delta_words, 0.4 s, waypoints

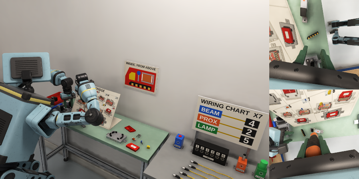R -343 729 1444, -5 94 33, 87 20 -45, 29. L -492 847 1543, 0 100 -1, -84 0 -54, 40. Base. Camera 979, 3 40 92, 100 -6 0

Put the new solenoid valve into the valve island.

R right 2 near 1 tipaway 0 close 29 L right 1 near 1 tipaway 0 B501450502
